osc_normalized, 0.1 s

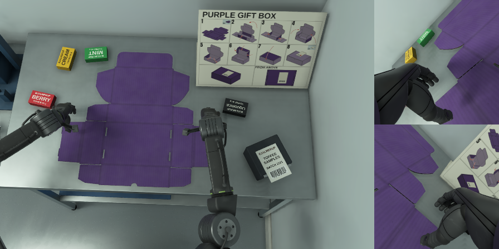R 723 -113 895, -10 -2 -99, 96 25 -11, 60, tips 13 3 105, 18 76 106, 3 76 105, -10 77 102, -24 78 91. L 601 343 895, -10 -2 -99, -96 -25 11, 60, tips 13 -3 104, 18 -76 105, 3 -76 105, -10 -76 102, -23 -77 91. Base. Camera 262 -182 2160, 33 10 -94, 29 -96 1

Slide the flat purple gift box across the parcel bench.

[-0.008, 0.000, -0.039, 0.000, 0.000, 0.000, -0.50, 0.000, 0.000, 0.000, 0.000, 0.000, 0.000, 0.000, 0.000, 0.000, 0.000, 0.000, 0.000, 0.000, 0.000, 0.000, -0.002, 0.001, -0.036, 0.000, 0.000, 0.000, -0.49, 0.000, 0.000, 0.000, 0.000, 0.000, 0.000, 0.000, 0.000, 0.000, 0.000, 0.000, 0.000, 0.000, 0.000, 0.000, 0.000, 0.000, 0.000]
